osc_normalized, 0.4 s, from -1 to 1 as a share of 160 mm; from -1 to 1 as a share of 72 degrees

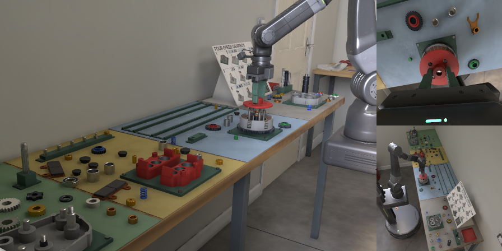R 409 149 976, 0 0 -100, -12 -99 0, 33. Base. Camera -154 1511 1283, 51 -81 -27, -84 -54 3

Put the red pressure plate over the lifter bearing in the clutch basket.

[0.009, -0.003, -0.148, 0.000, 0.000, 0.000, 1.00, 0.000, 0.000, 0.000]
